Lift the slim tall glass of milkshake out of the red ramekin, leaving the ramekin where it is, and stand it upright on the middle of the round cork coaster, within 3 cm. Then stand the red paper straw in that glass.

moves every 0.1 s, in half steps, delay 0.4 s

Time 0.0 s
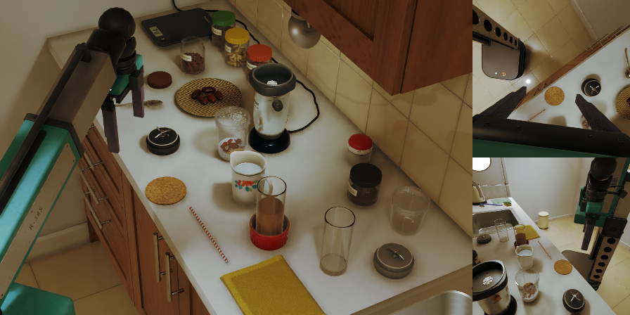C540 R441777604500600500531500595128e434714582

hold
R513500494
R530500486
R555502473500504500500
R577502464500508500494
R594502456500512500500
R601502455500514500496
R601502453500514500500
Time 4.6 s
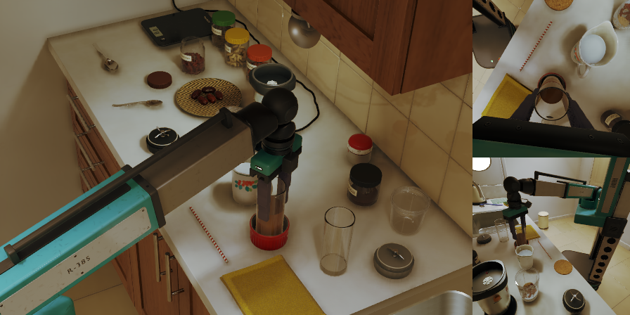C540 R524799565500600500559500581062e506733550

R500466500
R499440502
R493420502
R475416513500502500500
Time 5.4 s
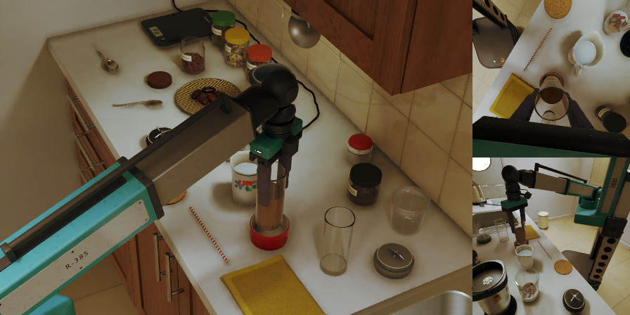C540 R522784567500600500559500581062e504720551

R415490550502510501500
R414498552502508501500
R416504553502508501500
R416510553500508500500
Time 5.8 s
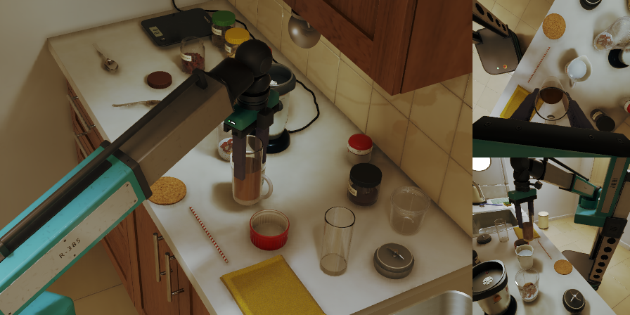C540 R507775576500600499564500577062e490712559

R416514551499508502500
R418520552501508503500
R421526550502508501500
R425538550500508500500
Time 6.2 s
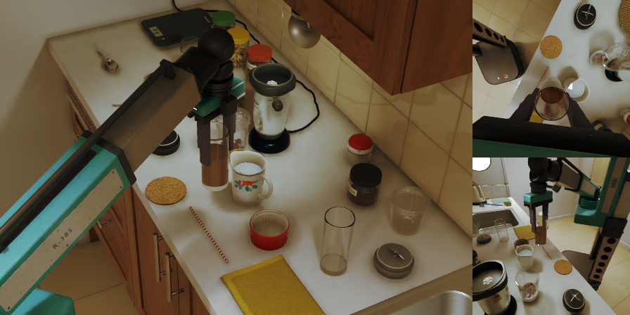C540 R489777586501600500568500573062e474714567

R430546547500508500500
R446552537
R463554524501502503500
R481544513
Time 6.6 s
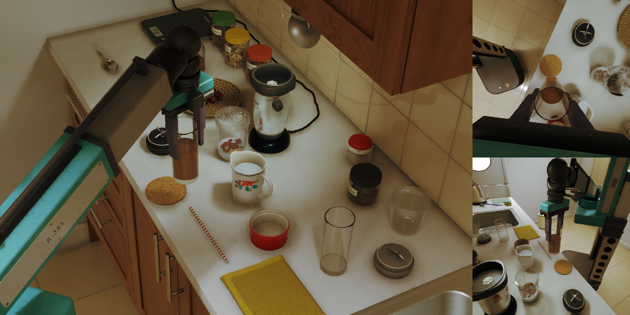C540 R472783597501600500573500569062e460719576

R492532506
R497514501
R501502498
hold
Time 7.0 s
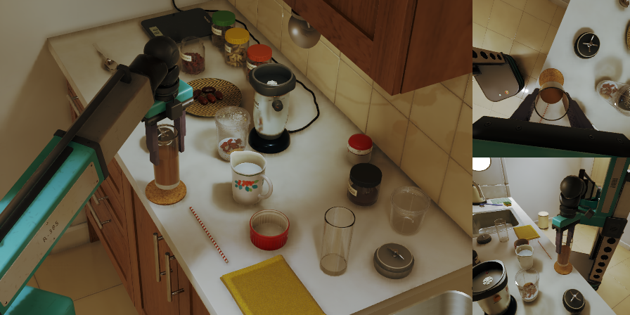C540 R463795603500600500574500567062e453729581

hold
hold
hold
R500496500
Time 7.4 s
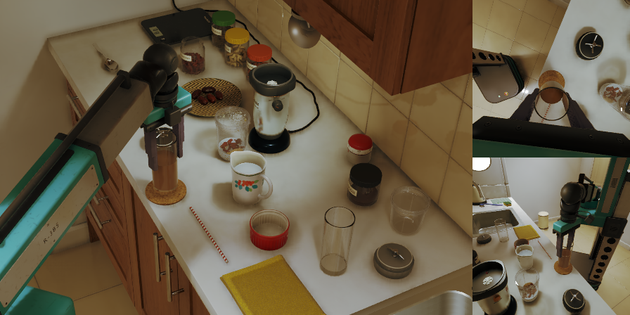C540 R463797603500600500574500567062e452731581

R497500501
R497504501
R496508501
R497508501
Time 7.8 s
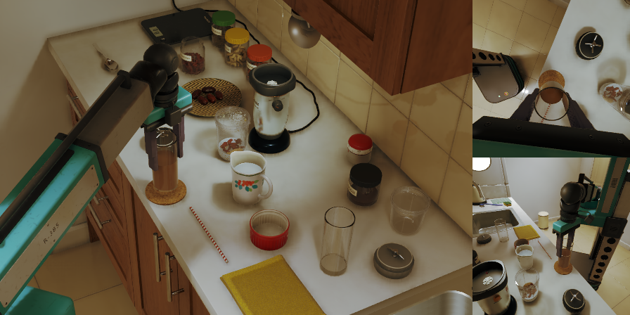C540 R463797603500600500574500567062e452731581

R497506501
R499506502
R500496500
hold
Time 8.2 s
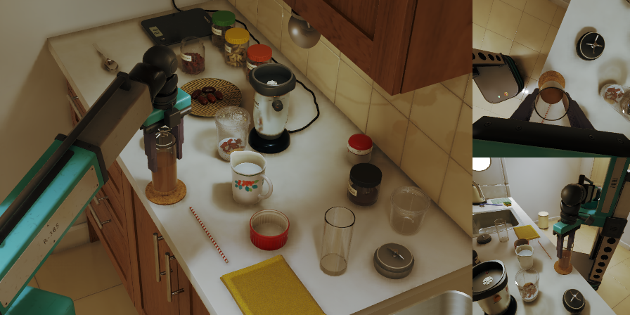C540 R462799604500600500574500567062e452733581

hold
hold
hold
hold
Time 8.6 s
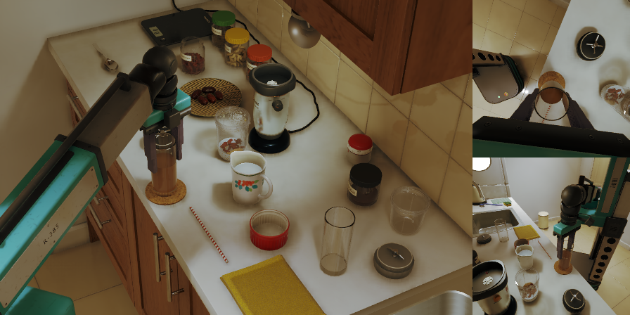C540 R462799604500600500574500567062e452733582

R500496500500500500534
R500500500
hold
hold
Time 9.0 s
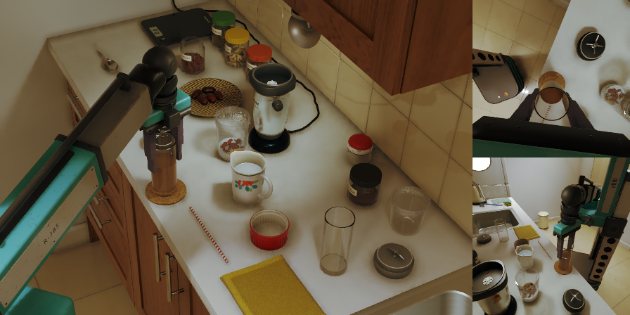C540 R462799604500600500574500567062e452733582

hold
hold
hold
hold
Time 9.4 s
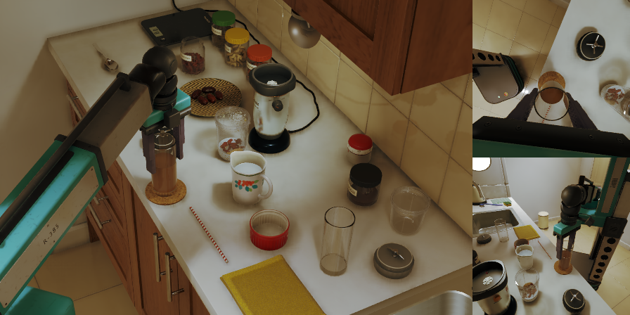C540 R462799604500600500574500567092e452733582

R501482496
R507466490
R526462471500504500500
R546474449500508500487
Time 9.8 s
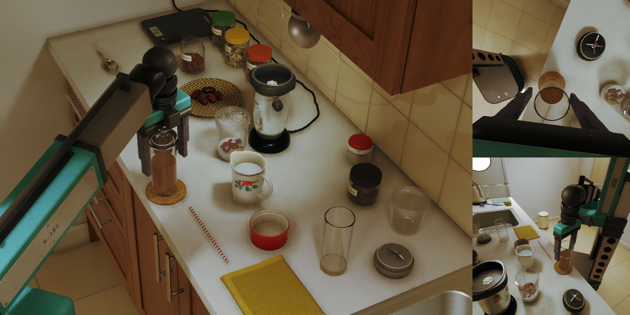C540 R462799604500600500574500567096e452733582

R557500439500514500500
R558526437500520500460
R550556449500524500460
R539578464499524497460
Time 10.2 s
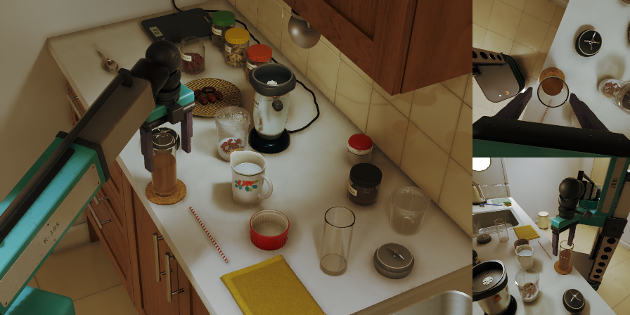C540 R467793598500600500576500565096e456728577

R526588479499520497460
R518582489500516500472
R510564495500508500500
R504542499
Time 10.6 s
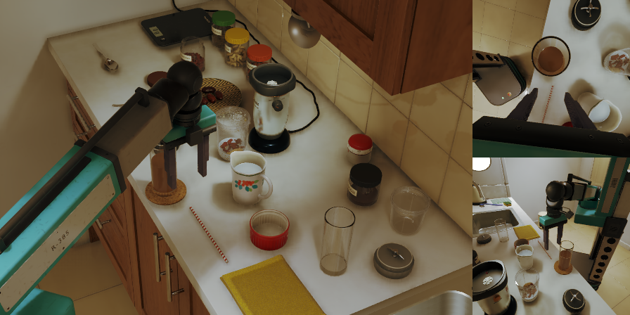C540 R478803587500600500585500552056e464737567

R500520500
hold
hold
R500500500
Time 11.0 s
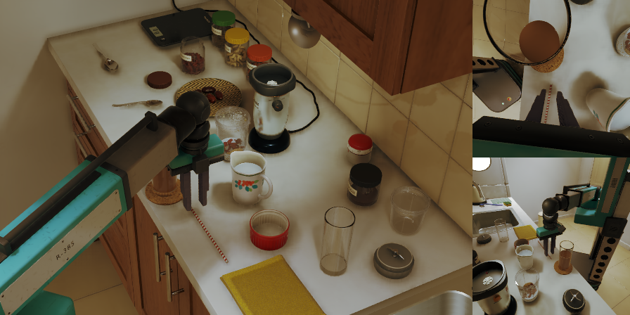C540 R480817586500600500589500546028e466749565

hold
R497502501500500500489
R495506503
R493508502
R495510503
R495510503
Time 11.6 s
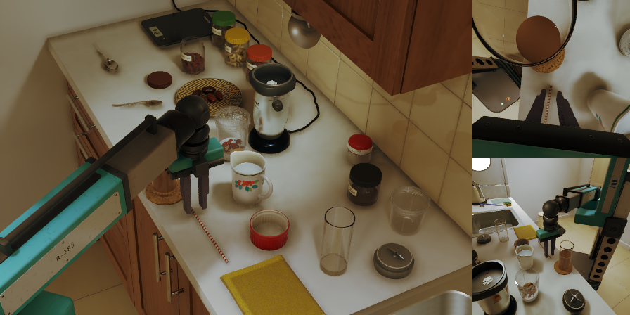C540 R480818586500600500589500546028e466750565

R497510501
R500510500
R500510500
R500510500
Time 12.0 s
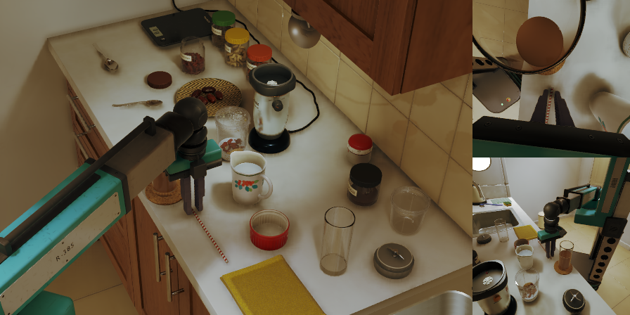C540 R479820587500600500589500546017e465751566

R500500500
hold
hold
hold
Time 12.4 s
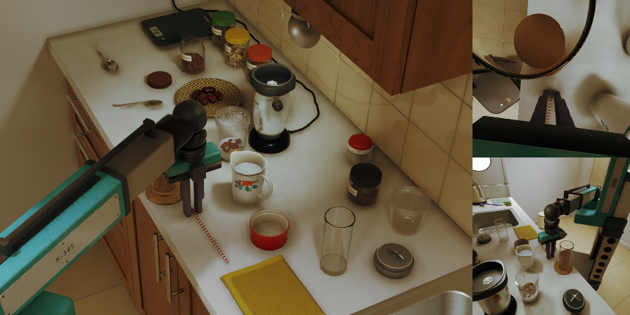C540 R479822587500600500589500546017e465753566

hold
hold
hold
R500498500
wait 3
R502500501500500500490
hold
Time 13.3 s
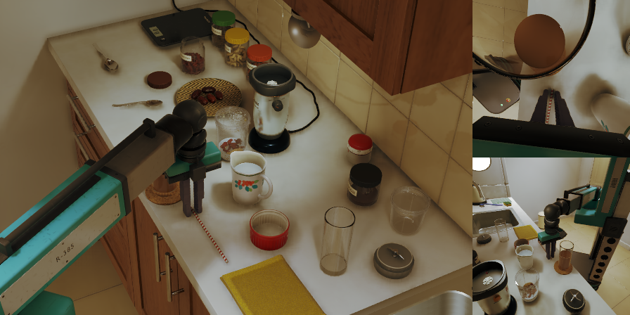C540 R479821587500600500589500546017e465752566

hold
hold
hold
hold
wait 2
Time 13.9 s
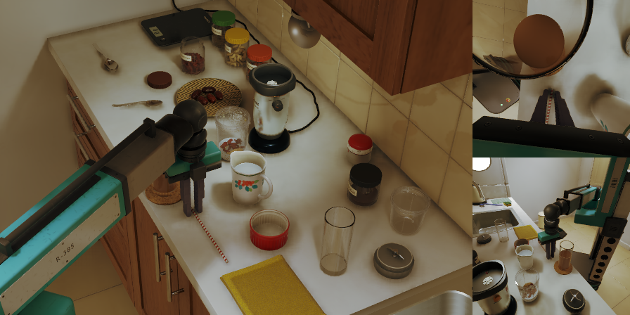C540 R479821587500600500589500546006e465752566

R501478498
R501454498504500501500
R501430498515500507500
R501416498524500512500
R503412499531500516500
R503416499534500517500
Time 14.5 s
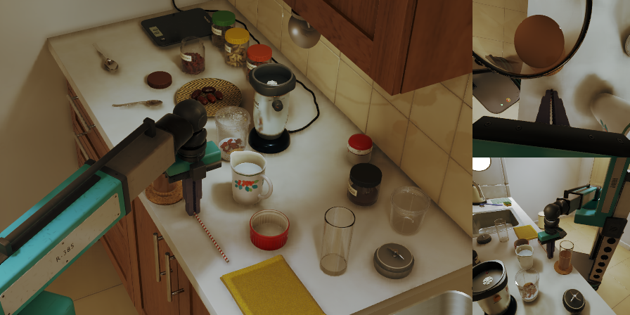C540 R479819587500600500589500546006e465748565

R503418499536500518500
R503418497536500520500
R503416497536500520500
R503416499536500518500
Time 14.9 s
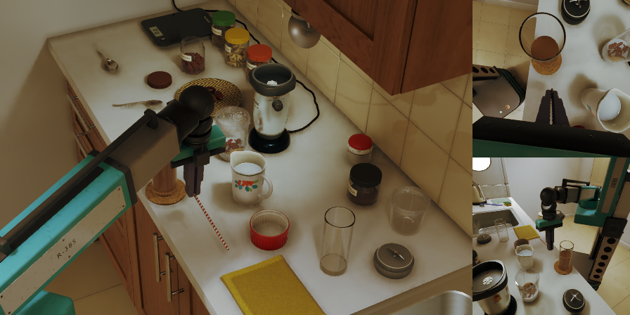C540 R479801586491598518589500546006e471735552

R500416500534500517500
R499414502534500517500
R496414507536500518500
R490412512536500520500
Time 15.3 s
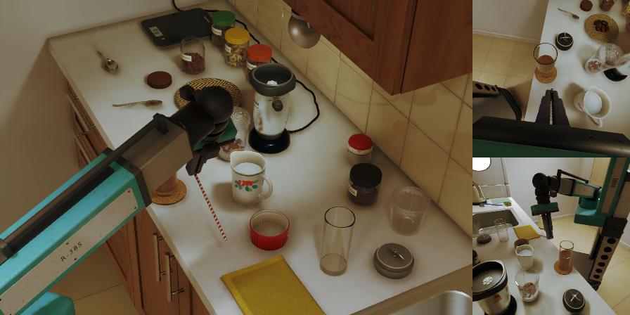C540 R480784586478588543589500546006e478727537

R484414516536500520500
R480416523536500518500
R476420530536500518500
R469422536536500518500
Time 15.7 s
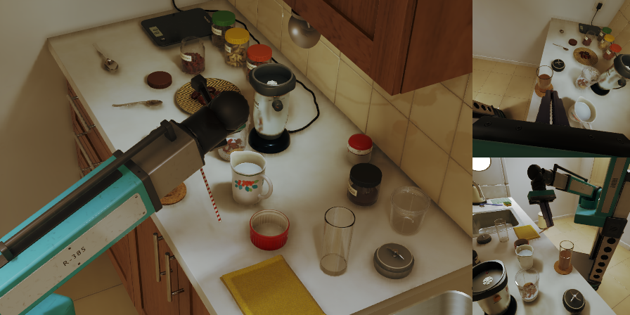C540 R479766587468571563589499545006e483722526

R463428543536500520500
R458436547536500520500
R453448554534500517500
R450460558531502514500
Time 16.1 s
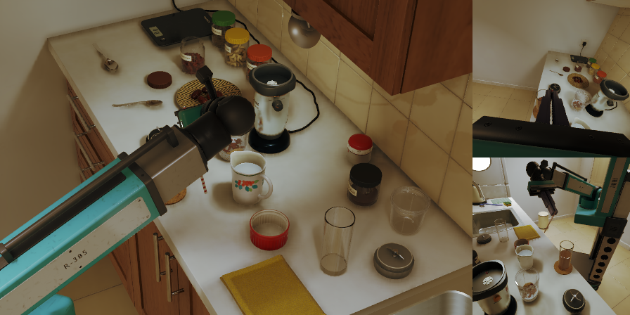C540 R474748592460548578589500545006e483722523

R456478551520502511500
R467492538511500506500
R483498520
R494500506
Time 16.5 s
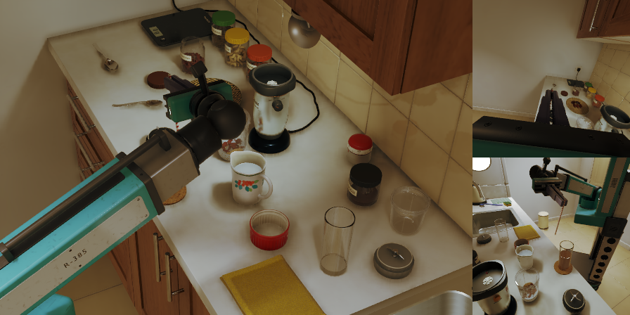C540 R465735602456522587589500545006e476727527

hold
hold
hold
R503516499
